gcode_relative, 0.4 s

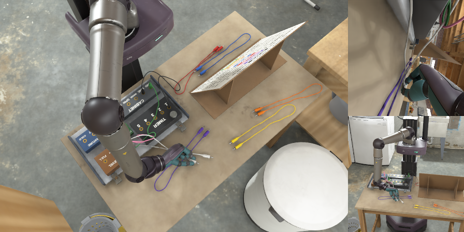R 476 -44 -1, 67 47 -57, -53 84 7, 0, tips 13 38 124, 15 59 127, 7 44 64, -10 41 57, -22 41 52. Base. Camera 696 -234 1149, -33 21 -92, 63 77 -5

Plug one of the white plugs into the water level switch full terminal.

G91 G1 X-2.0 Y-0.3 Z64.7
M100 (thumb) -0.2 -6.6 2.2
M100 (index) -1.4 9.4 4.2
M100 (middle) 0.0 0.6 -1.0
M100 (ring) -0.4 1.1 -1.1
M100 (little) -0.4 1.3 -1.1
M100 (base) 0.3 0.0 0.0
